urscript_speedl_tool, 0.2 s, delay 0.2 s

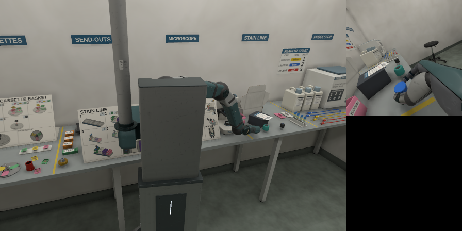R 586 750 1388, 24 44 87, 96 0 -26, 19, tips 15 22 124, 15 68 126, 7 44 65. Base. Camera 796, 1 43 90, 100 -3 0

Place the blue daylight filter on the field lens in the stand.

speedl(in_tool([0.000, 0.096, -0.168, -0.22, 0.00, 0.10]), a=5)
rq_move(245)
set_thumb([0.000, 0.000, 0.000])
set_index([0.000, 0.000, 0.000])
set_middle([0.000, 0.000, 0.000])
set_base([0.000, 0.000, 0.00])
